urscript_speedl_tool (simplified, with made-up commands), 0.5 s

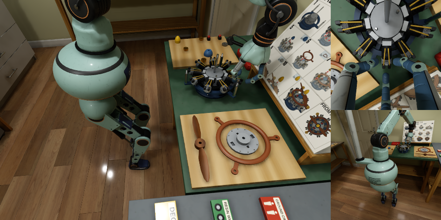R 263 448 559, -14 99 9, 88 8 48, 38, tips 0 -27 147, 23 14 147, -23 13 146. Base. Camera 1342, -3 74 67, 100 4 0

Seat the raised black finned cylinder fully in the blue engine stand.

speedl(in_tool([-0.002, 0.000, 0.050, 0.00, 0.00, 0.01]), a=5)
rq_move(187)
set_thumb([0.000, 0.000, 0.000])
set_index([0.000, 0.000, 0.000])
set_middle([0.000, 0.000, 0.000])
set_base([0.000, 0.000, 0.000])
